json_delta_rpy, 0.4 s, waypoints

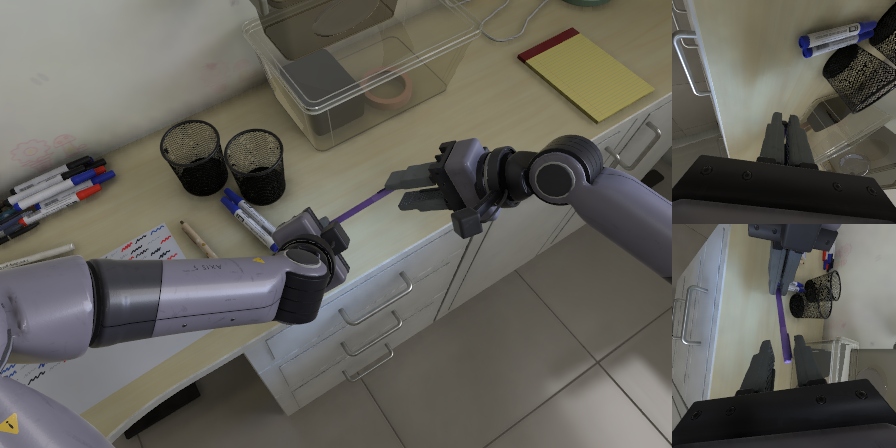R 533 206 141, 13 78 -61, 21 58 78, 28. L 480 308 83, 71 7 -70, 50 66 56, 8. Camera 158 197 687, 48 14 -86, 23 -97 -3

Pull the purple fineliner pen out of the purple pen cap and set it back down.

{"right": {"position": {"x": 2.0, "y": 10.3, "z": -7.3}, "rotation": {"roll": 0.0, "pitch": -0.2, "yaw": -0.1}}, "left": {"position": {"x": -0.1, "y": 0.0, "z": 0.1}, "grip": 0.00}}
